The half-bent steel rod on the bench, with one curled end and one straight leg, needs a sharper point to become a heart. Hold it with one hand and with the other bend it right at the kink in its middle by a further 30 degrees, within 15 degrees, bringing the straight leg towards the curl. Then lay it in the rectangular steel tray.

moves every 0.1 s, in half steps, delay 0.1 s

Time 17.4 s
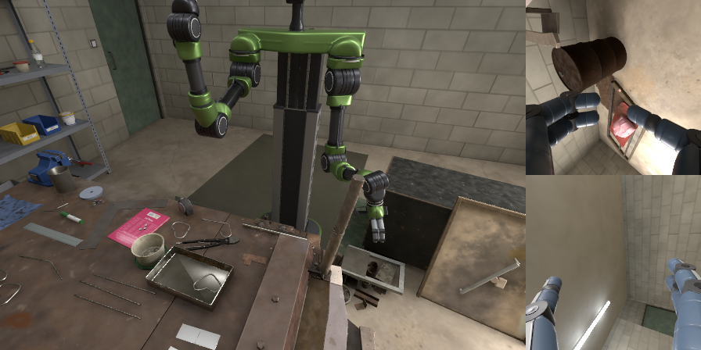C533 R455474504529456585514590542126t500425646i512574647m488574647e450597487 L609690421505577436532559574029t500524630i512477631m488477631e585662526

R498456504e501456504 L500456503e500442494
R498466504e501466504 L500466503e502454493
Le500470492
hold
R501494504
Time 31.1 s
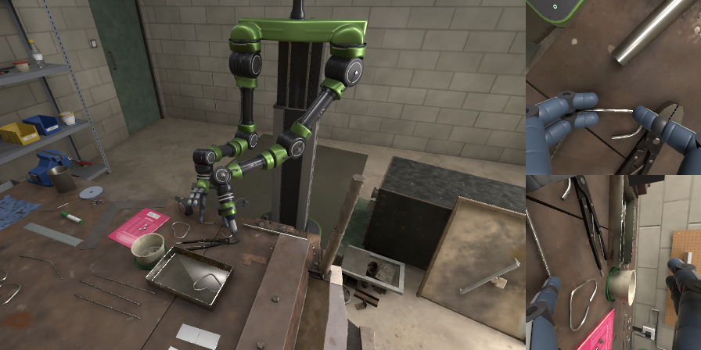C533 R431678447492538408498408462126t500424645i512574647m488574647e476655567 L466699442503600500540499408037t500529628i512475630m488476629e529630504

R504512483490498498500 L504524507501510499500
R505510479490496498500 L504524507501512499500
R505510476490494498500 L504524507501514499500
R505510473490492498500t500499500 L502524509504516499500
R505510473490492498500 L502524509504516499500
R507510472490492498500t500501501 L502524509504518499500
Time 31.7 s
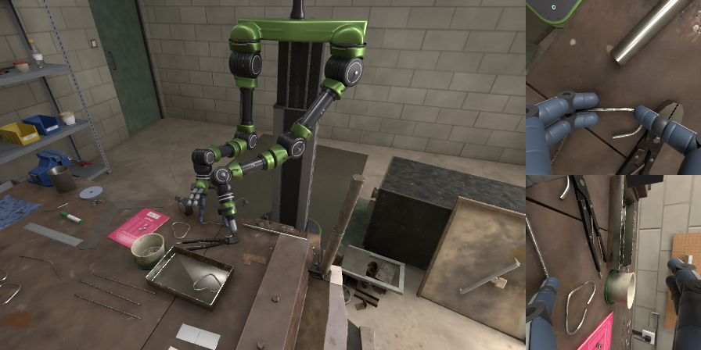C533 R432678446496539408499408461126t500422644i512574647m488574647e475654565 L466699442503600500538498407038t500531628i512475630m488476629e530631504

Rt500503502 Lm500498502
Lt500497501
Rt500506503 Lm500499502
Rt500508503 Lt500496500i500501500m500499501
Rt500509504
Rt500509504
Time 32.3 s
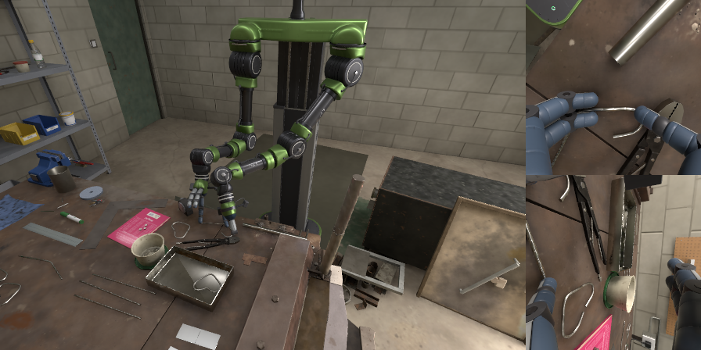C533 R432678445497541409500409459126t500421644i512574647m488574647e474654564 L466699442503600500537498407038t500531628i512476630m488476628e530631504

Rt500510504
R505508490t500511505 L502518509501512499500
R501504501 L503514506501508499500
R501500513t500511505 L501510504500504500500
R499498523483500499500t500511504 L503504503501502501500
R500496530479504501500 L503500506501498499500
R502496531473510500500 L502498509504496496500t500498501i500499500
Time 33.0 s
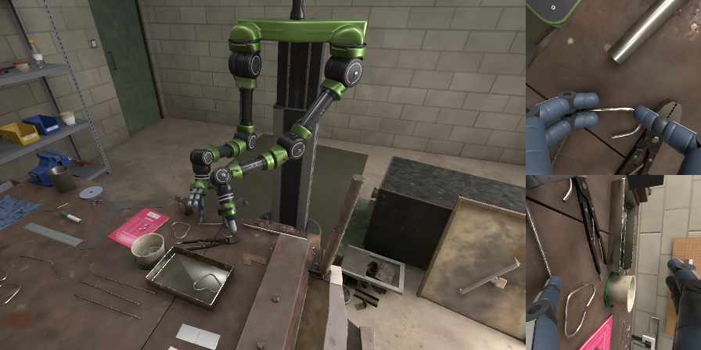C533 R432678447498537407500407463126t500429647i512574647m488574647e476655568 L466699441503600500539498408036t500529628i512476630m488476629e530632505

R503500536469514502500t500497499 L501496510509490492500i500497500m500497501
R505502538464518503500t500493498 L501496510512484489500
R507504540462520505500t500493497 L502498509512480486500t500501501i500497501m500497501
R507506540460520504500 L503500506513478485500
R507506534466518504500t500498499 L503502506510482488500t500501501
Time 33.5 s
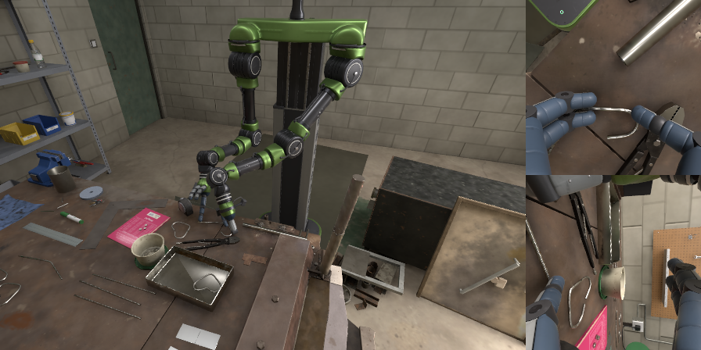C533 R431677452490520403499402480126t500427647i512574647m488574647e482655578 L465699443508600505545501411038t500528629i512473630m488473630e526627502

R503506524t500497499 Lt500501501
hold
Rt500499500 Lt500501502
Rt500501500
Rt500501500 Lt500502502
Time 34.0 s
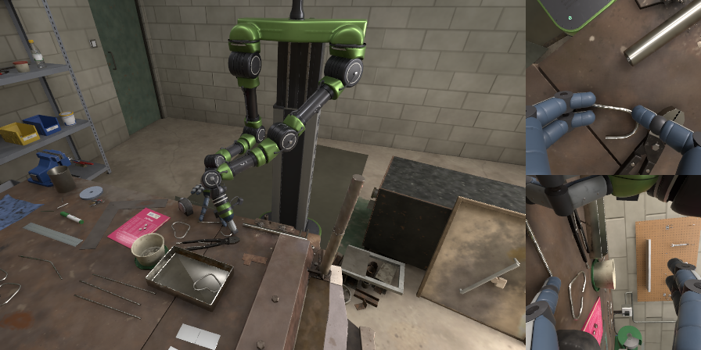C533 R432677456482505402500400495126t500424645i512574647m488574647e486653586 L465699443513599510552502415039t500529629i512472631m488472630e519618498

R501500501 L506498503500500500500
hold
hold
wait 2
R503502503 L508500506501494501500t500499500i500501500m500501500
R503504506497498500500 L511498509500490500500t500496498i500502499m500502499
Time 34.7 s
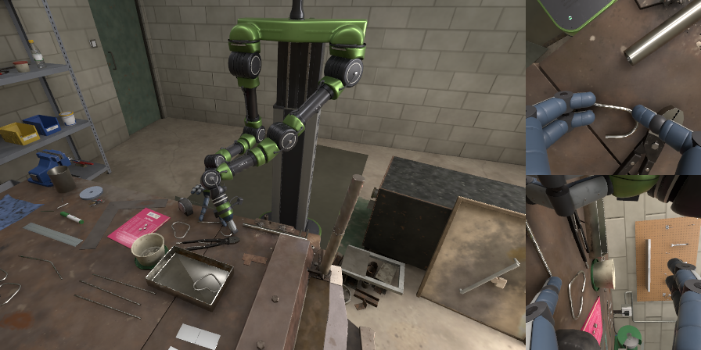C533 R432677456482505402500400495126t500425645i512574647m488574647e487653586 L465698443513599510552501415040t500529630i512472631m488472631e519617498

R503506506494498500500 L512498510500486500500t500494498i500504499m500504499
R502506509493498501500 L511498512500486500500t500494498i500504499
R502506509493498501500 L505496512t500501501i500500501m500500501
R502506509493498501500 L504496513499498501500i500499501m500499501
R502508509 L502498511
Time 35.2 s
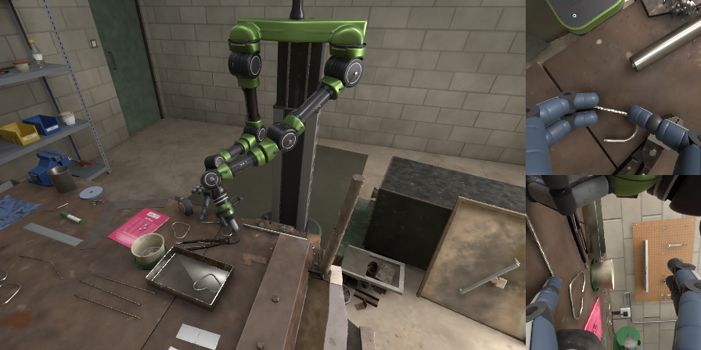C533 R432678457483501401500400499126t500426646i512574647m488574647e487653587 L465698444512599511559502419034t500525629i512475631m488475630e519617498

R502508509494498500500 L504500510500506500500i500499500
L503502506
R503506506497498500500t500497499 L503504506500504500500
L504504504
hold
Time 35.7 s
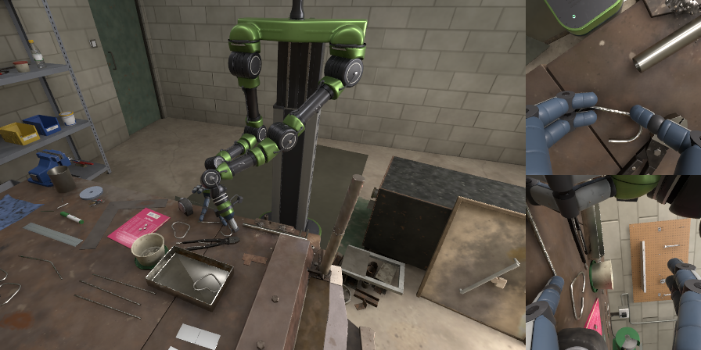C533 R432679458484498401500400502126t500428647i512574647m488574647e488653587 L465699445513599510556501417035t500527629i512474631m488475631e519618498

Rt500495498
hold
Rt500494498
Rt500493497
hold
R502504496500498500500t500493497 L507504505501502501500
R500504492499496501500t500492497
R499506484497496500500t500492496 L505504506501504501500
R498506483497494500500t500492496 Lt500501501
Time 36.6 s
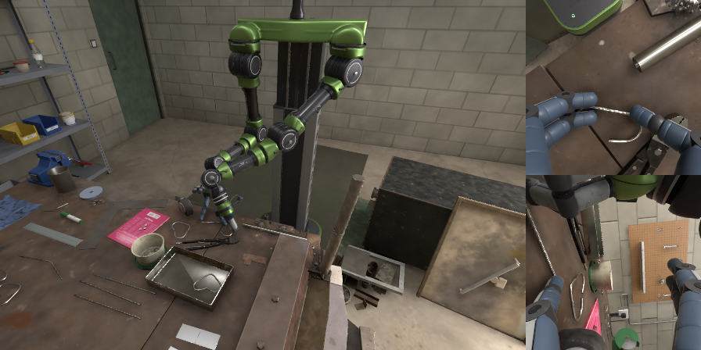C533 R432679458485498401501400502126t500427647i512574647m488574647e488653586 L465699445512599510556501417035t500527629i512474631m488474630e520619499

R498508480497494500500 L505506506501504499500
R498506480497494500500t500491496
R498508480497496500500t500491495 L505506506501504499500
R498508480497496500500t500490495
R497508481496496501500 L505508506501506501500m500498501
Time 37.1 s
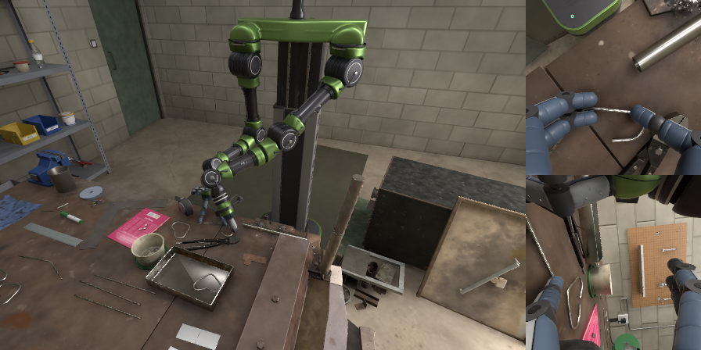C533 R431679455488496401500400504126t500427646i512574647m488574647e486654583 L465698445513599509555501417036t500528630i512474631m488476630e519618498

Rt500489495
Lt500499500m500496503
R502508496t500489495
L506508503m500495504
Rt500489494
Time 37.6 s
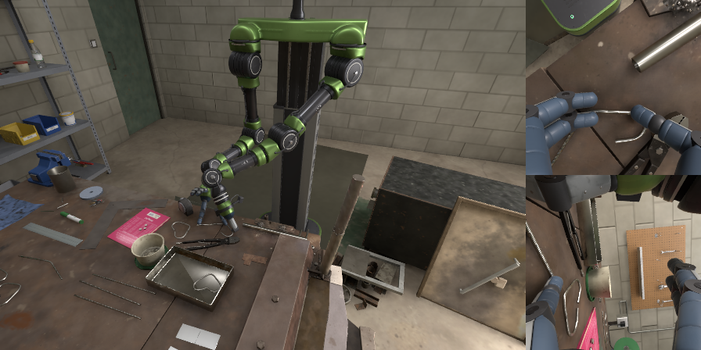C533 R431679453490495401501400505126t500426646i512574647m488574647e485654582 L465698445512599509554502416036t500528630i512474631m488476628e520619499

Rt500488494 L506508503501502499500m500494505
Lt500498500
Lm500494505
Lm500493506
R501508499t500488494
R501508504t500487494 L505506506500500500500m500493506
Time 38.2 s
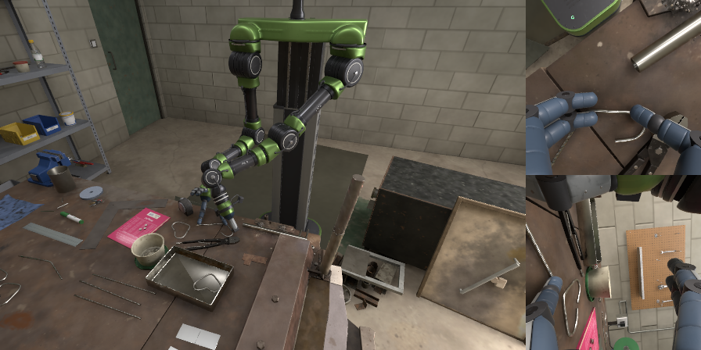C533 R431678453490495401501400505126t500426646i512574647m488574647e485654582 L465698445512599510554502416035t500527630i512474631m488476629e520619499

R501506510 L507504505500496500500m500492506
R501506513 L507502505499490501500t500499499
R499504517 L507498505499484499500t500499499
R501504516 L505494506499482499500t500499499m500492505
L505488506499486499500t500501500m500492505
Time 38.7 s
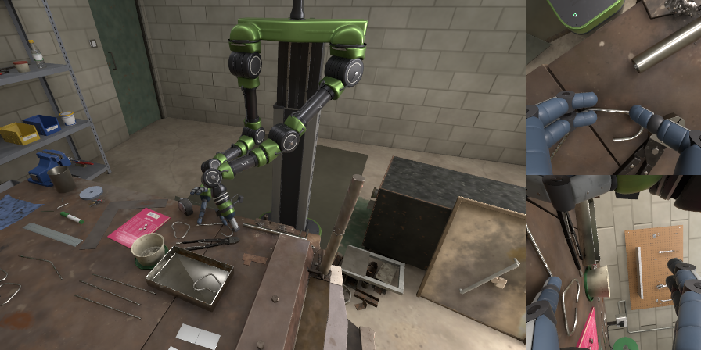C533 R431678454490493401501400507126t500424645i512574647m488574647e486654583 L465698445511599511559502419035t500526629i512474631m488474632e520619498

L505478506497492503500t500501500
L507470505494496505500m500498501
L506464503494498508500m500504497
R503508506t500490494 L507468505494500508500m500506496
L506476503m500505496
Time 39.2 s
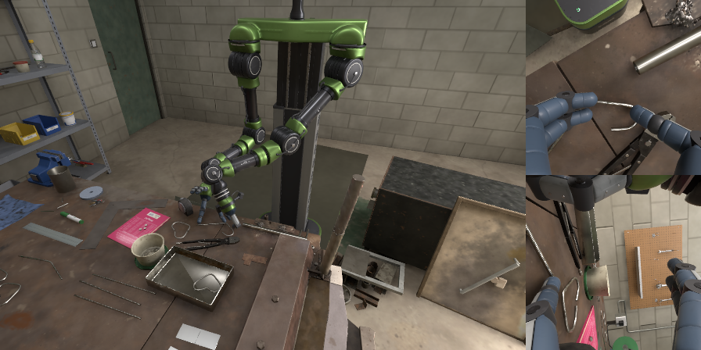C533 R431678455490493401501400507126t500423645i512574647m488574647e486654583 L465693445507599508562502422037t500527629i512474631m488471633e524624501

Lm500503498
Rt500491495
hold
Rt500491496 L503500503
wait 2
Rt500491496
Lt500494505i500506503m500506503
hold
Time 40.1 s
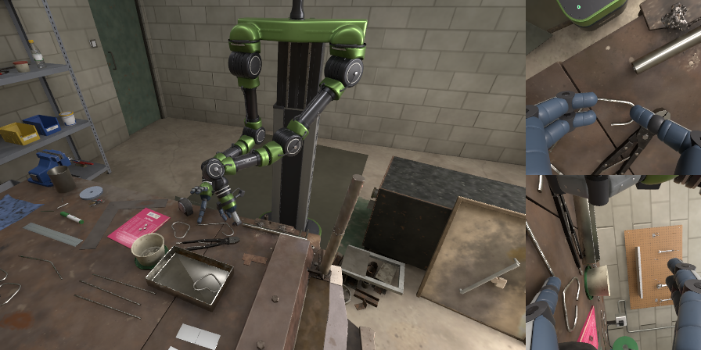C533 R431678455490493401501400507126t500424645i512574647m488574647e486654583 L466691445506600507562502422036t500527629i512474631m488474631e525626502

Lt500494505i500506503m500506503
Rt500492495 Lt500494504i500506502m500506502
Lt500495504i500506502m500506502
Lt500498504i500506502m500506502
Lt500502505i500503503m500503503
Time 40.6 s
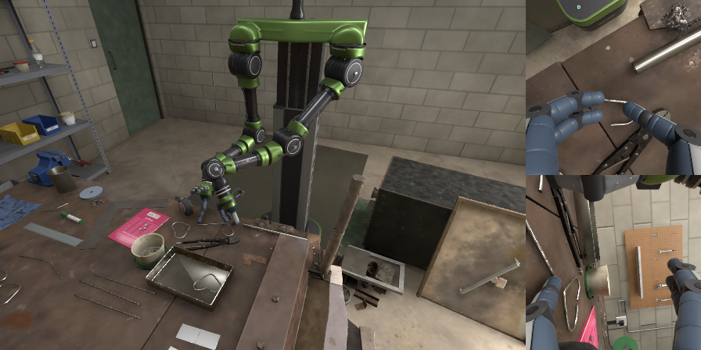C533 R431678455490494401501400506126t500425645i512574647m488574647e486654583 L466691445506600507562502422018t500518637i512483635m488483635e525626502

Lt500505505i500500503m500501503
Lt500506505i500498503m500498503
Lt500507504i500497503m500497503
Lt500505503i500497503m500496503
Rt500492497 Li500497503m500496503
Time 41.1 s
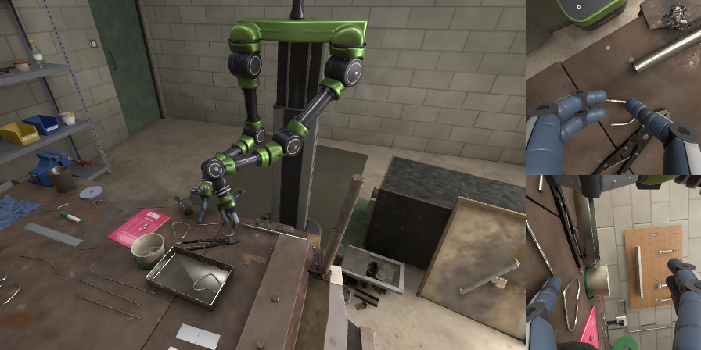C533 R431678455490493401501400506126t500425645i512574647m488574647e486654583 L466691445506600507562502422026t500525644i512483640m488483640e525626502

Li500496503m500496503
Li500496503m500497503
Li500496503m500496503
Lt500498500i500496503m500496503
Li500496502
hold
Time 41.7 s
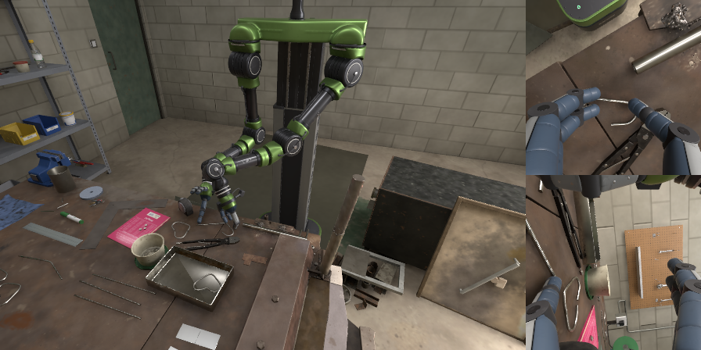C533 R431678455490494401501400506126t500425646i512574647m488574647e486654583 L466691445506600507562502422034t500526645i512474646m488474646e525626502

Li500499501m500499501
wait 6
L500504503496488498500
R501506501501496499500 L500508503494478497500
R499506501t500492495 L498512504494478497500
R497506500501494499500 L500514503497484497500
R496504498503494500500 L503516503
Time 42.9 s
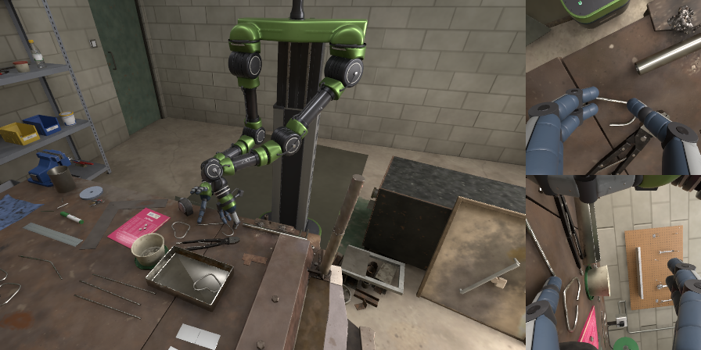C533 R431678455491494401500400506126t500425645i512574647m488574647e486654583 L465692445507600506569500427035t500525645i512474647m488474647e522623501

R496504498501494501500 L503514503
R496504498501494501500t500491496 L503514503
R496506498501494501500 L503514503
R496506498501494501500 L503514503
Rt500492497 L504516502
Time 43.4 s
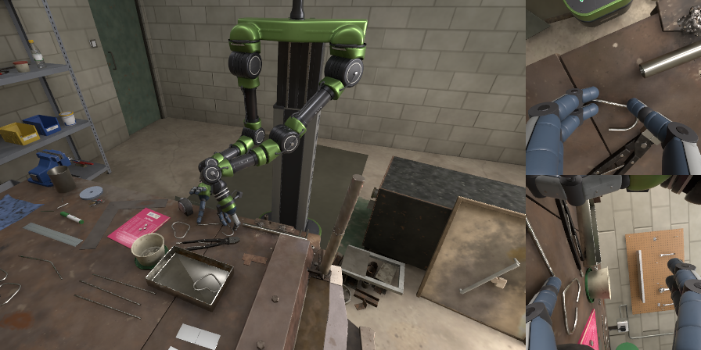C533 R430678455495494400500400506126t500425645i512574647m488574647e485654581 L465695446507600506570499429034t500525645i512474647m488475646e521621500

Lm500498501
Lm500496502
R499506499
Lt500501501m500497503
Lt500502501
Lm500498503
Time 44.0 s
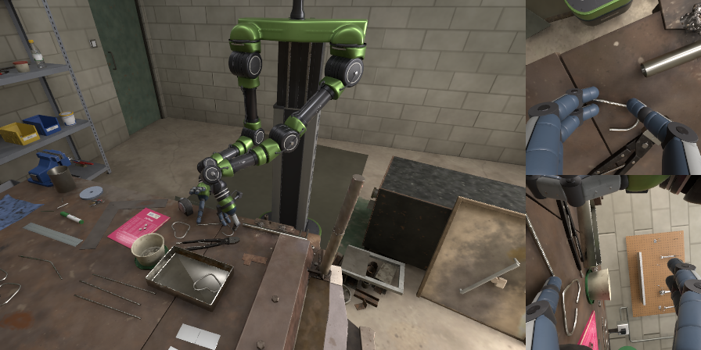C533 R430678455497494400500400506126t500425646i512574647m488574647e484654580 L464695446506600506570500429034t500525646i512474647m488476646e521621500

R499506499500500500500 Lt500503501m500497503
R500506497 L507514502500506497500
R503506497500502500500 L507514502500512497500
R504506496499502501500 L508516503500516497500
R506506495499504501500t500493496 L508516503500518497500
R506506495 L510516505500520497500
R507506496497504500500 L510516505500520497500
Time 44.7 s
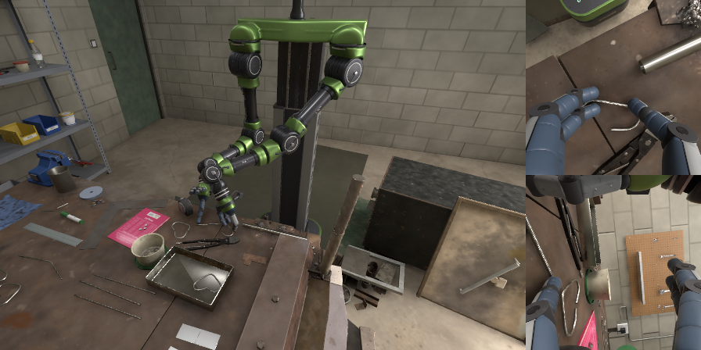C533 R430678454495494400501400506126t500425645i512574647m488574647e485654580 L464695445506600505565500424035t500527646i512474647m488477646e523623501

R507506496 L511516506500522497500
R509506498497502500500 L511516506500520497500
R507506496 L512516508500516497500
Lt500496499m500494501
Rt500493497 Lt500494498m500489501
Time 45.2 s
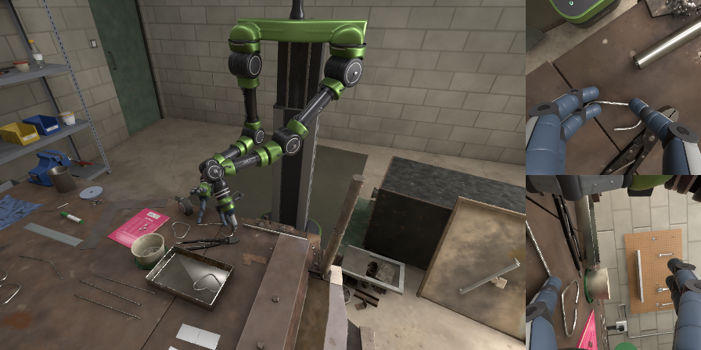C533 R430678454494493400501400507126t500425645i512574647m488574647e485654581 L464695445506600503557499418035t500528646i512474647m488478646e525626502

Lt500491497
Lt500490496m500487501
Lt500490496m500485502
Lt500490496m500486502
R506506495494500500500 L507514513504514496500
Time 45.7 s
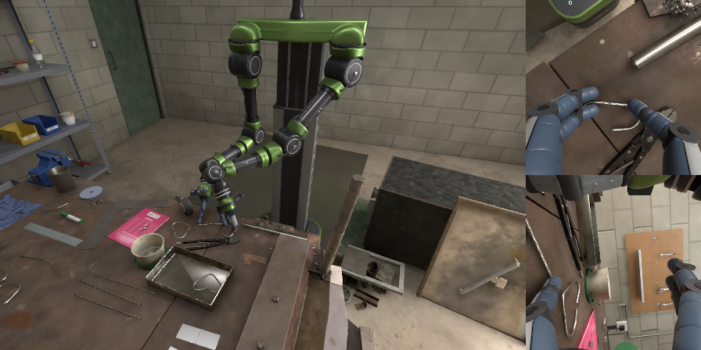C533 R431678454493494400501400506126t500425645i512574647m488574647e485654581 L465695444506600503558499419034t500525644i512473647m488474645e525626502

R507506493 L505516514503516494500
R509506492493500498500 L504518516503520494500
R510506491 L505520517503522494500
R512506489 L505522517503524494500t500501502m500500502
R512506489493498498500 L505524520503524494500t500501503m500503502
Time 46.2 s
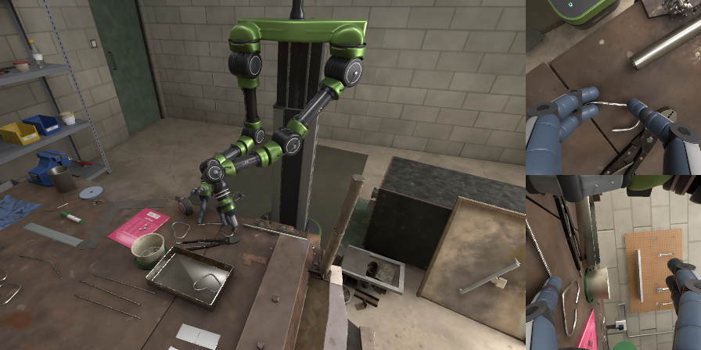C533 R431678454493493400502400507126t500425645i512574647m488574647e485654582 L465695444507600504557499418035t500526644i512474646m488475644e524625502

Lt500499503m500505502
R509506489492498497500 Lt500496503m500501503
R508506488 Lt500490501m500495503
Lt500484498m500487503
hold
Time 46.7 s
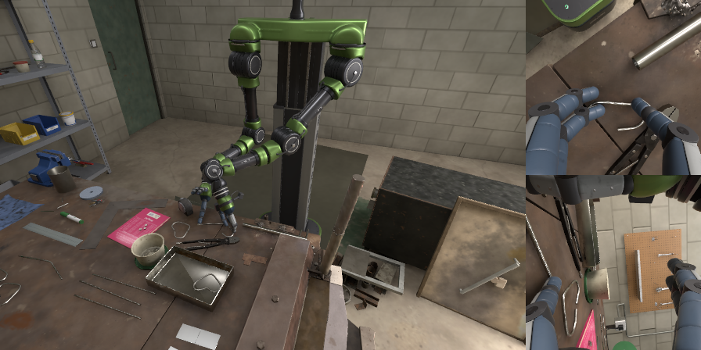C533 R431678454493493401502400507126t500425645i512574647m488574647e485654582 L464694445509600502555496416036t500531648i512474647m488482645e523625503

hold
R506506486 L508528517506520497500
R506506483492498497500 L506528519502522496500
L506528521499524493500
R505504482489498497500 L506528521498526491500
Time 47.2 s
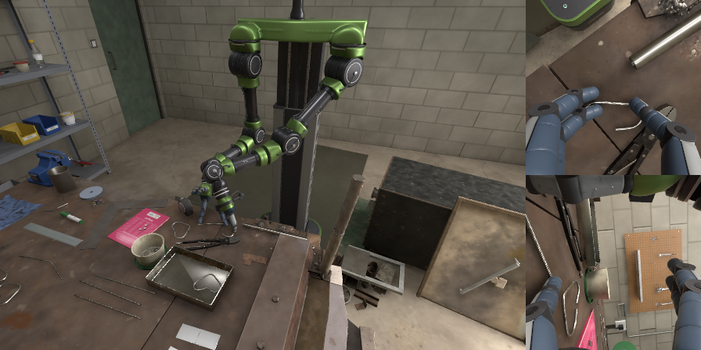C533 R431678454493493400502400507126t500425646i512574647m488574647e485654582 L465695445510600500554495416035t500529648i512474647m488480644e523625503

L508528523496528490500t500496496m500490503
R504504480t500492497 L508528523495530491500t500498496m500486503
L508526520496528493500t500498496i500498501m500485504
Lt500494496i500494502m500485504
L507524507499512496500t500489496i500491503m500486505
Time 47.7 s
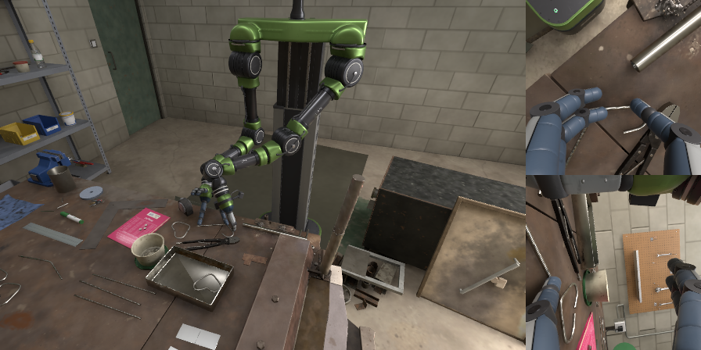C533 R432678452493490401501400510126t500424646i512574647m488574647e484654581 L465695447513599496546490412031t500530645i512478645m488486639e525628506

Lt500486497i500489503
R503506497t500494496
Lt500505504i500493503m500492504
Rt500495496 L507524507t500508504i500492503m500489504
Rt500495497 Lt500510504i500491503m500487504
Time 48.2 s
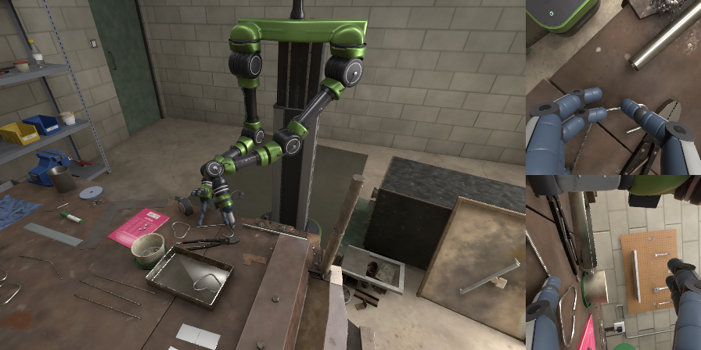C533 R432678452493489401501401511126t500424645i512574647m488574647e484654581 L465695447514599495543489410020t500519643i512478645m488486639e525628507

R501502504 L508516506t500513503i500488503m500486504
R501500510 L508504506t500516503i500487503
R501494516t500495498 L508492506t500515502i500485503m500486505
R499488520500500500500t500496498 L508482506t500500499i500485503m500496503
R501486518 L505482506t500492498i500486502m500502502
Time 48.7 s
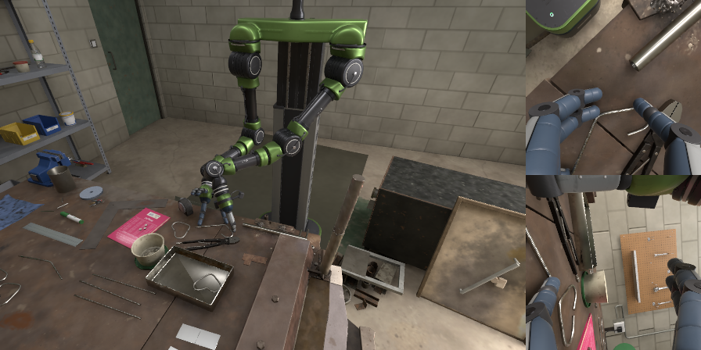C533 R432678453493488401501401512126t500423644i512574647m488574647e485654582 L465695447515599495542489410046t500537648i512474645m488474643e526629507

Rt500498499 L504486504t500490498i500491502m500503502
Rt500502502 Lt500493499i500503501m500501503
Rt500504503 Li500508500m500498503
Rt500505502 Li500510499
hold
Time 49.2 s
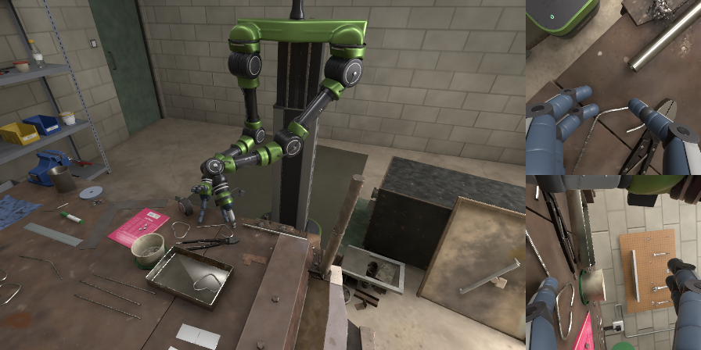C533 R431676455493488401501401511126t500422645i512574647m488574647e486654583 L465693448515599495542489410038t500526646i512469647m488474647e526630508

R501496501 L503496503
R503484503e492486491 L503484503e493476493
R503466503e492468491 L503466503i500501500e493458493
R503448503e492452491 L504446502e493442493
R501434501e492444491 L504432502m500501499e495434491
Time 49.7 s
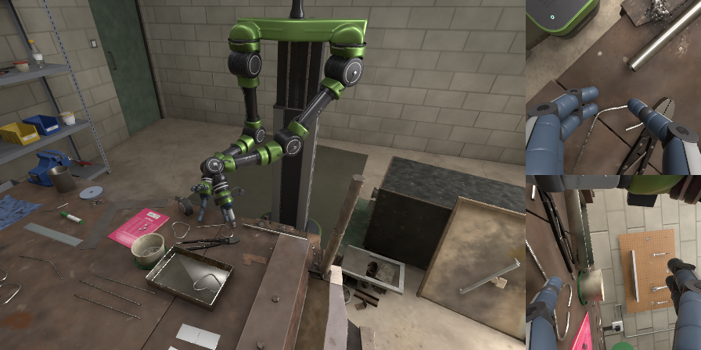C533 R431673455493488401501401512126t500425645i512574647m488574647e486650583 L465690448515599495542489410036t500526646i512473647m488473647e526626508

R501432501e492442491 L504430502e495432491
R501434501e492442491 L504434502e493432493
R501442501e492442491 L503442503e492430491
R501456501e491444490 L503456503e492432491
hold
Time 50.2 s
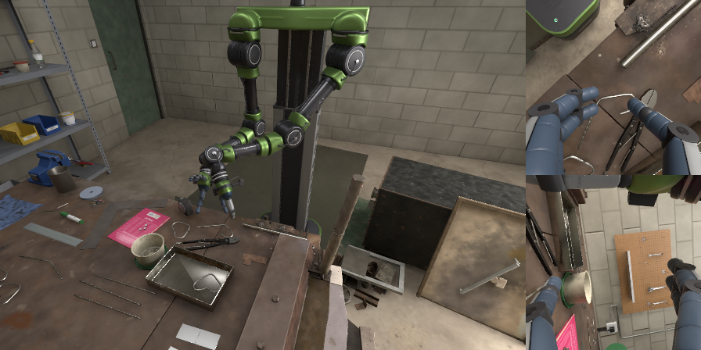C533 R431661455493488401501401512126t500425645i512574647m488574647e486639583 L465677448515599495542489410035t500526646i512474647m488474646e526615508

hold
hold
hold
hold
Lt500501500i500499500m500498500
Lt500511503i500489503m500489503
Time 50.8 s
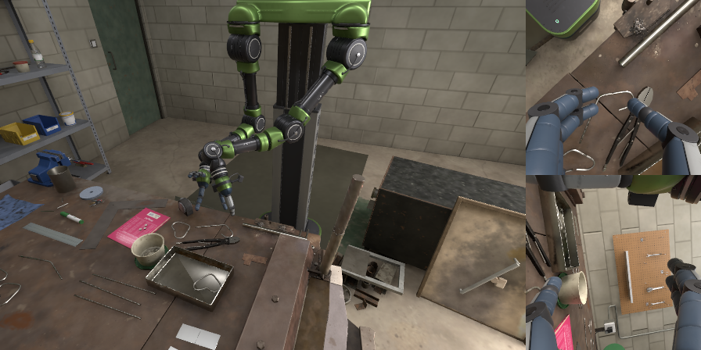C533 R431659454493488401501401512126t500425645i512574647m488574647e486636583 L465675448515599495542489410035t500526646i512474647m488474646e526612508

L504500502t500528504i500473504m500477504
Lt500539501i500464501m500461501
Lt500537498i500467498m500462498
Lt500523496i500477496
Lt500512497i500486497
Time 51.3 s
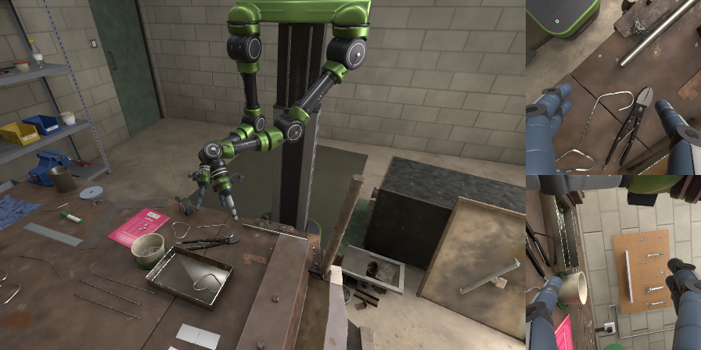C533 R431659455493488401501401512126t500425645i512574647m488574647e486636583 L465675448515599495542489410122t500570647i512433649m488430648e526612508

Lm500496498
hold
hold
Lm500499500
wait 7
R490492495500502489500t500508500i500494500m500494500 Lt500493500i500507500m500507500
R479484486502506476500t500513500i500488500m500488500 L503498500500498503500t500488500i500512500m500512500
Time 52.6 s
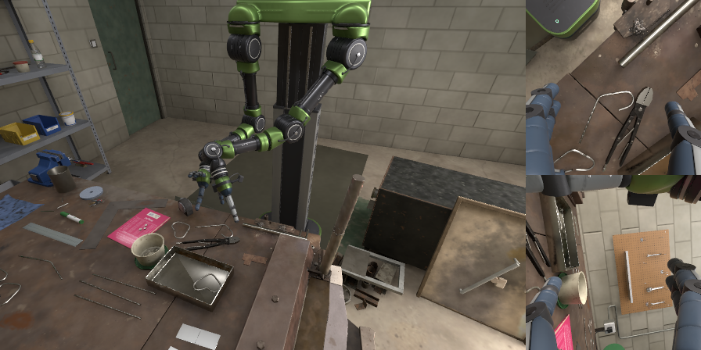C533 R431659455493488401501401512126t500426645i512574647m488574647e486637583 L465675448515599495542489410126t500575646i512426647m488426647e526612508

R467478476503508462500t500512500i500489500m500489500 L503498500500494503500m500511500
R462476470505510455500t500512500i500490500m500490500 L503500497500492506500t500490499i500510499m500510499
R459478467506512448500t500512500i500489500m500489500 L504500496501490507500t500490499i500510499m500511499
R459480467511514444500t500512500i500489500m500489500 L504500496501488507500t500489500i500511500m500511500
R460486466514516438500t500512500i500489500m500489500 L505498493501486510500t500488500i500512500m500512500
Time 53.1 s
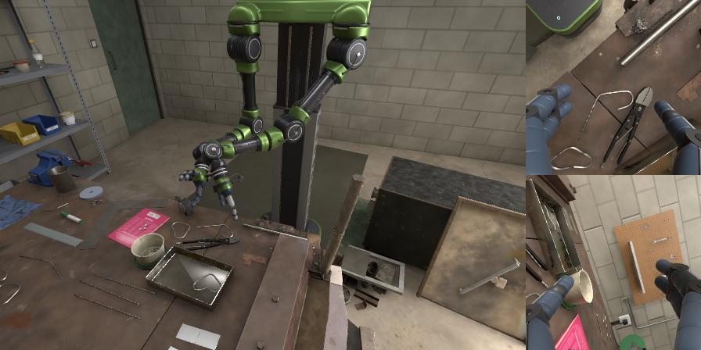C533 R425655450485494401476403510094t500445646i512556647m488556647e481637576 L465675447512599496546490412096t500557645i512444646m488445646e527613507

R463490466518518434500t500512500i500489500m500489500 L505498493501484510500t500488500i500513500m500513500
R466498466523522433500t500511500i500489500m500489500 L505500493500482511500t500488500i500512500m500512500
R469502469527524432500t500505500i500490500m500490500 L505502493500482511500t500488500i500512500m500512500
R474510475531526431500t500504500i500496500m500496500 L503504492501482513500t500488500i500512500m500512500
R477516481537526431500t500501500i500500499m500500499 L505506490501482513500t500488500i500512500m500512500
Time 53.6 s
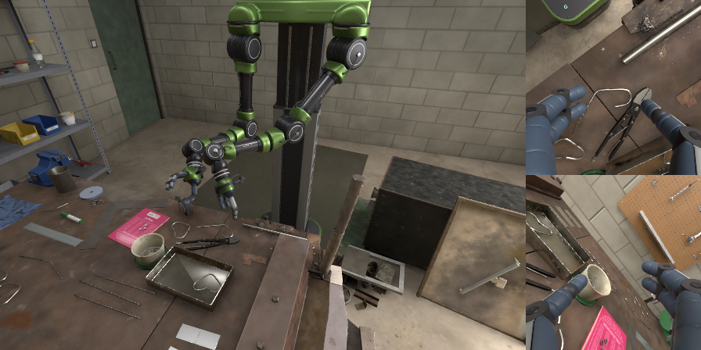C533 R417654443474516405438421504064t500459646i512540647m488540647e473637566 L465675445506600497556494417061t500540646i512462647m488462647e528613506

R484524488541528430500t500505499i500498499m500498499 L505508490502480511500t500497500i500502500m500502500
R489528497547530433500t500501500 L505510493502482511500t500490498i500508499m500508499
R497532506551534434500t500504500i500497500m500497500 L505514493501482510500t500498500i500501500m500501500
R502532514554536437500t500499500 L503516494501484510500t500490498i500508499m500508499
R506532524556536440500 L504518496500486508500t500500501i500502500m500502500
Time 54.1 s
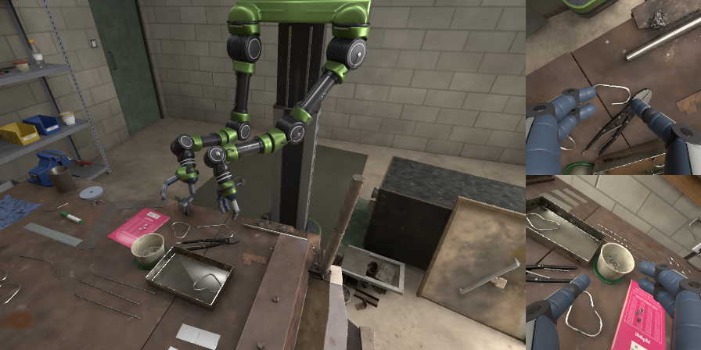C533 R414660441472553420410456502058t500463645i512538646m488538646e465635555 L465677444499600498566499424040t500528645i512471646m488471646e528612504

R511530533559538443500t500498500 L504518496500488508500t500495499i500504499m500504499
R515526540560538447500 L504518499t500503501i500499501m500499501
R519524545562538452500 L504520499500494506500
R523518549561536457500 L504520499500496503500
R525514551560534461500 L504520502
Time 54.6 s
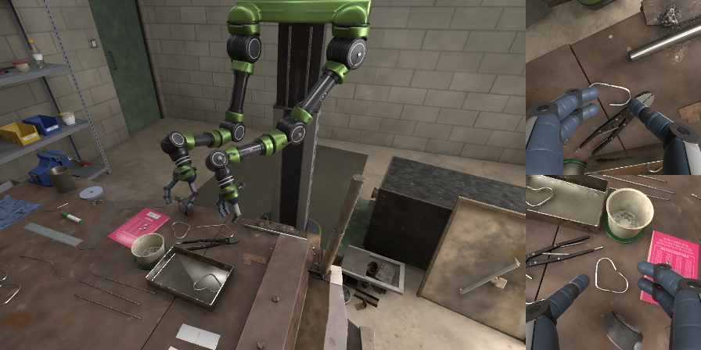C533 R416666447480584449402485513059t500462645i512537646m488537646e461633548 L465681443495600498570502429037t500527645i512473647m488473647e529612503

R526508552557532467500 L504520502
R528506551555530471500 L503520503
R528502548549528477500 L503518503
R527500541543524479500 L503518503
R521498529530518486500 L504516502
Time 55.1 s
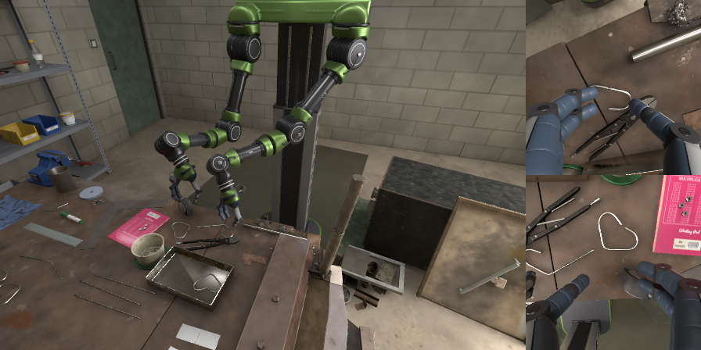C533 R421669458495599489405499532059t500461645i512537646m488537646e456629541 L465685442494600498571503430038t500528645i512473647m488473647e528611503

L506514503
L506512503
L506510503
hold
L503504503
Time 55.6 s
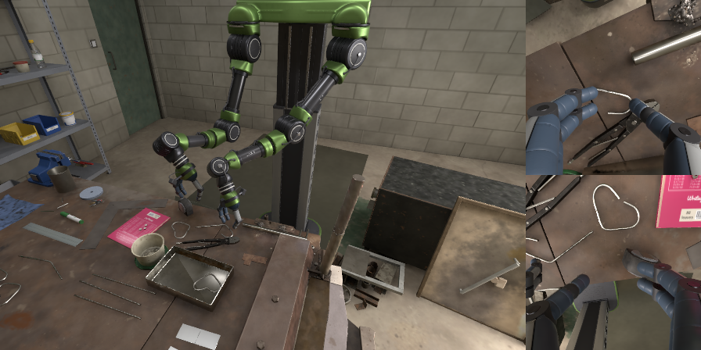C533 R423669461500600500407500538059t500461645i512537646m488537646e456629540 L465688442494600498571503430038t500528645i512473647m488473647e528611502

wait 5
L506498503
hold
hold
L506498503
hold
